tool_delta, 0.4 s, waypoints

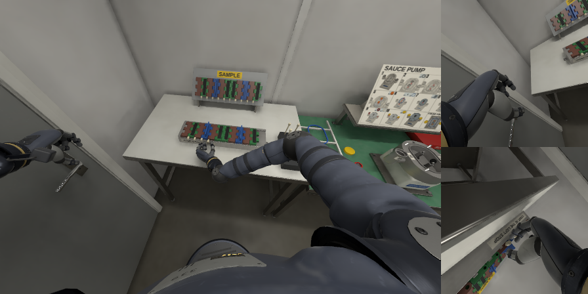R -65 611 494, 14 4 99, -93 34 12, 23, tips 15 28 125, 24 66 125, 6 66 125, -10 40 65, -22 40 59. L -451 377 273, -5 97 25, 19 26 -95, 29, tips 15 -17 125, 15 -77 125, 6 -44 74, -10 -40 66, -22 -39 60. Base. Head -11 52. Camera 663, 0 79 62, 100 0 0

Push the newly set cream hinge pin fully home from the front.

R494487506500500500499t500500500i500500500m500501500r500500501l500500501 L500500500500500500499t500500500i500500500m500500500r500500500l500500500 B500500500
